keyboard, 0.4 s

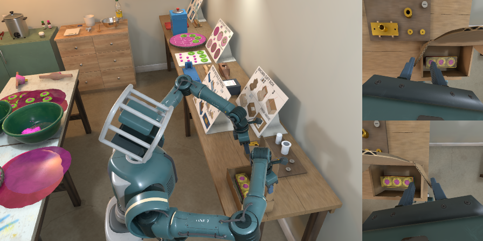R 305 960 790, 23 97 9, 38 -1 -92, 41. L 266 956 1026, 27 96 -2, -6 0 -100, 40. Base. Camera 1156, -3 60 80, 100 6 0

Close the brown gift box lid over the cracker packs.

R> d10 r23 s23 i1 q24 z15 L> d1 r23 w25 k1 e24 l1 z16
